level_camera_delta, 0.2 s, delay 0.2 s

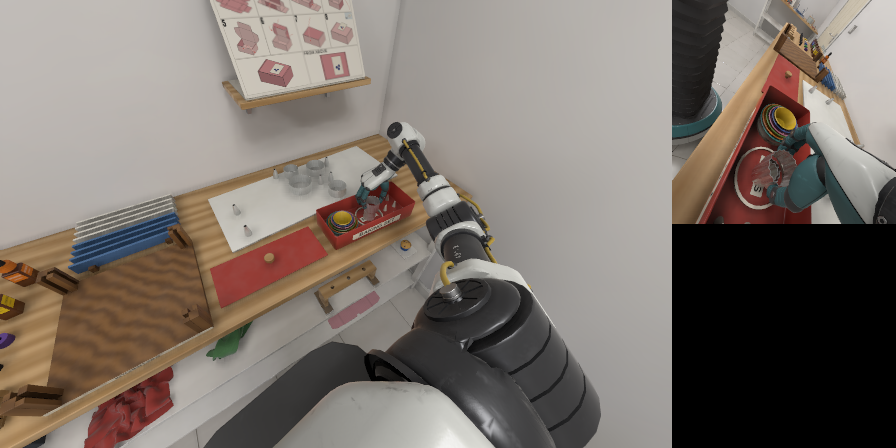R 132 530 573, 0 100 0, -94 0 -34, 46, tips 15 14 124, 24 76 126, 7 75 126, -10 42 56, -22 42 51. Base. Camera 608, 1 75 66, 100 -2 0

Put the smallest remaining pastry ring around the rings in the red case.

R498518499500500500485t501518497i499491499m500490498r500500500l500500500 B500500500
